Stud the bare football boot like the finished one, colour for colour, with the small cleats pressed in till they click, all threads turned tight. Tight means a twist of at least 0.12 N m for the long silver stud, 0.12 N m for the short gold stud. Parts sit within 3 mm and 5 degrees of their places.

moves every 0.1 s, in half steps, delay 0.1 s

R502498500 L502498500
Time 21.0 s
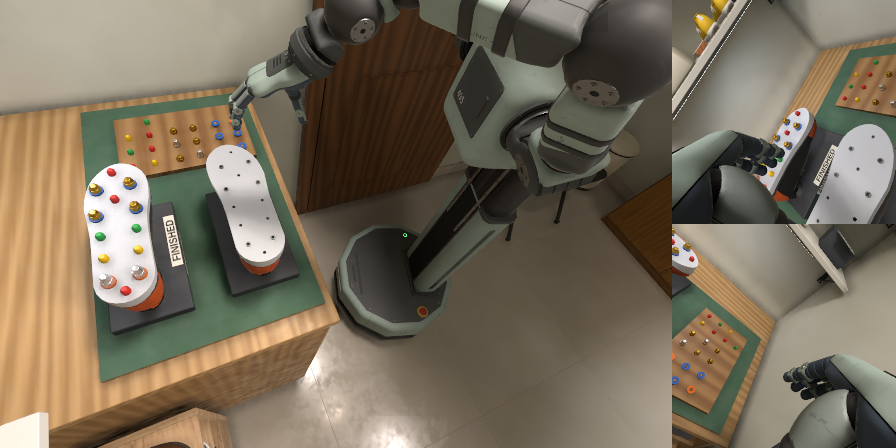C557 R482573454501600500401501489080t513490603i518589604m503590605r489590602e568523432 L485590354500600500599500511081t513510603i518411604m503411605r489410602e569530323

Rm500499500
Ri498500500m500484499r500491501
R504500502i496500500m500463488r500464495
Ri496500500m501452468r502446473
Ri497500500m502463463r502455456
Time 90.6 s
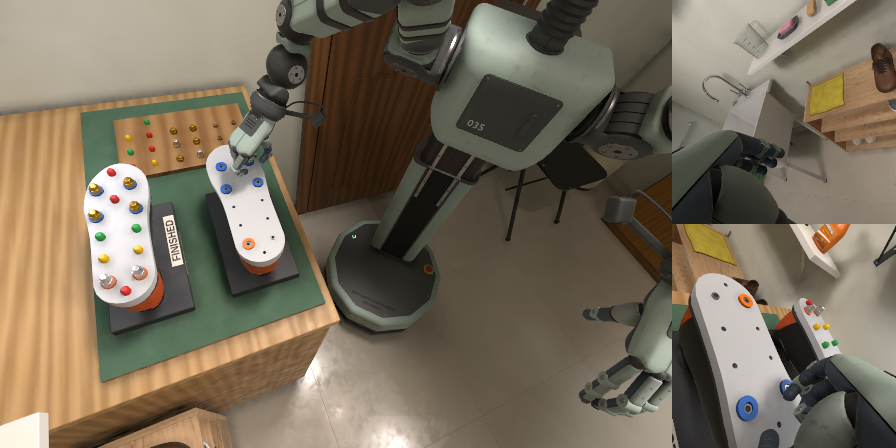C557 R474628364499600501434500425019t514517591i514561592m506537562r492534555e525531366 L586585269500600500537500593081t513510603i518411604m503411605r489410602e653525328

R451496582e424494556
R449500587e425498564
R453502586e431504566
R455506584e437510565
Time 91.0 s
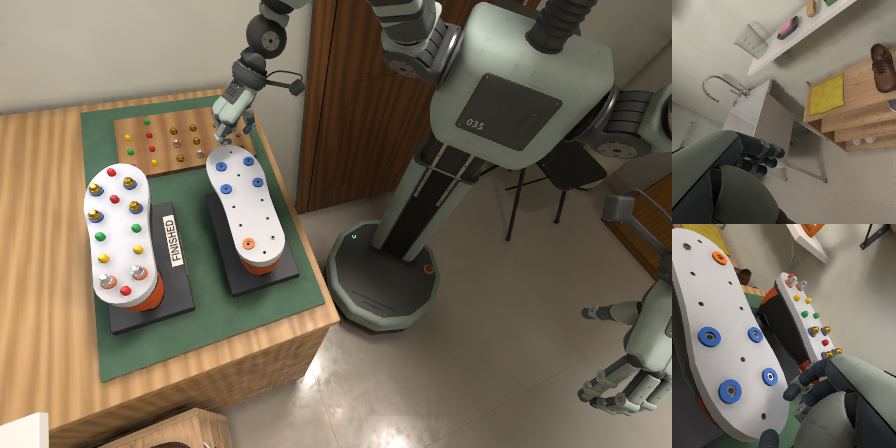C557 R462628383500600501434500425019t514517591i514561592m506537562r492534555e509530381 L585585269501600500537500593081t513510603i518411604m503411605r489410602e653525327

R457514582e437518565
R458530578e435530564
R462548571e435542562
R465562561e439554557
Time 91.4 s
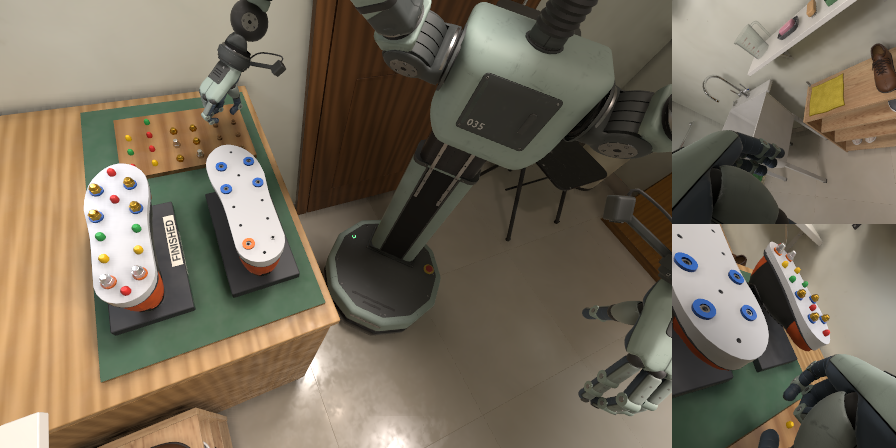C557 R453635400500600501434501425019t514517591i514561592m506537562r492534555e495536395 L586585269501600500537500593081t513510603i518411604m503411605r489410602e653525327

R470572553e442560553
R479582538
R488586525
R495578514
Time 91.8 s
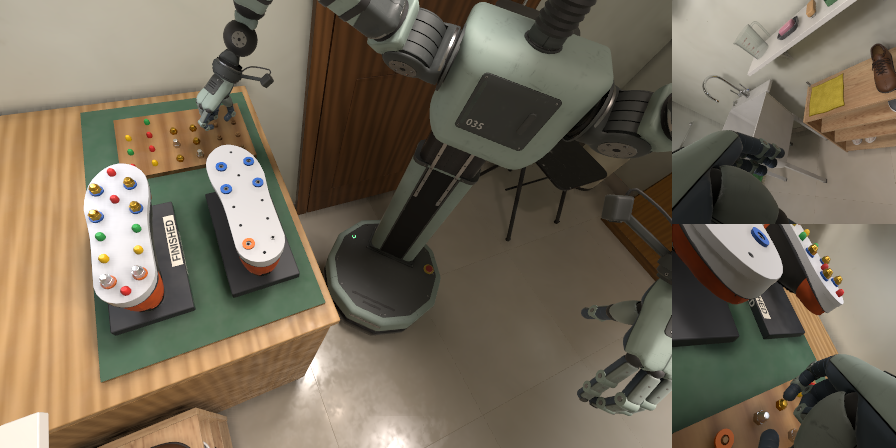C557 R447655409500600501434501425019t514517591i514561592m506537562r492534555e483550406 L586585269501600500537500593081t513510603i518411604m503411605r489410602e653525327

R499566508
R500548504
R502534502
R504522500
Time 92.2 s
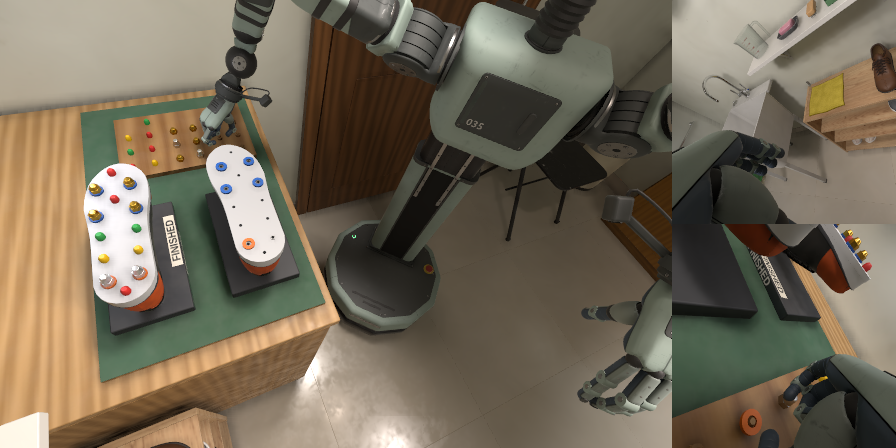C557 R447665410500600501434501425019t514517591i514561592m506537562r492534555e479559411 L586585269501600500537500593081t513510603i518411604m503411605r489410602e653525327

R504512500
R502504502
hold
hold
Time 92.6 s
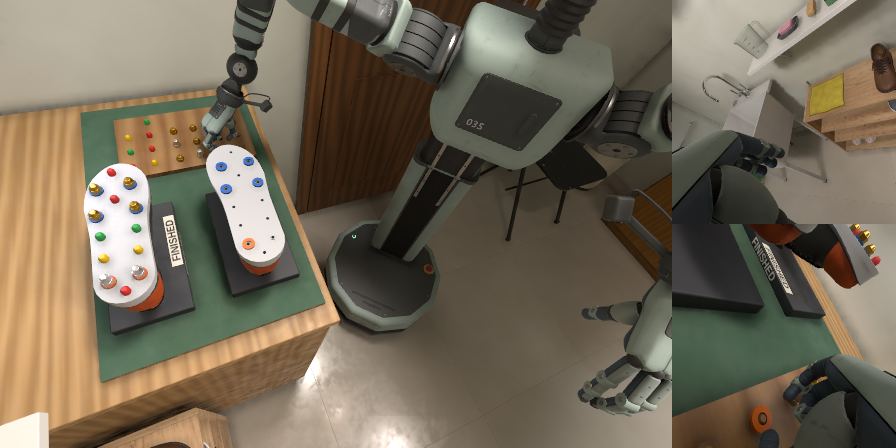C557 R447667410500600502434501425019t514517591i514561592m506537562r492534555e479560412 L586585269501600500537500593081t513510603i518411604m503411605r489410602e653525327

hold
R502508500
R504518500
R504518500
R502516500
